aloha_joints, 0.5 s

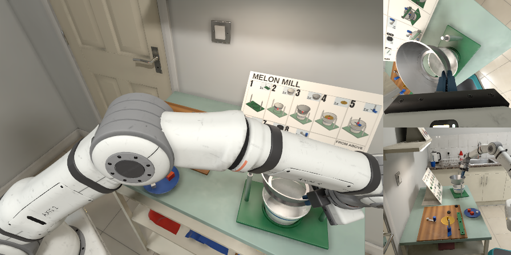R joints 42 48 66 25 75 -24, 604 -366 170, 19 37 -91, -40 -82 -42, 2. Torso joints 525. Base. Camera 224 -432 693, 45 60 -66, 75 -65 -8
[0.730, 0.829, 1.159, 0.431, 1.301, -0.425, 0.01, 0.525, 0.000, 0.000, 0.000]

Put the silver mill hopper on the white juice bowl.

[0.747, 0.842, 1.183, 0.435, 1.274, -0.455, 0.00, 0.525, 0.000, 0.000, 0.000]
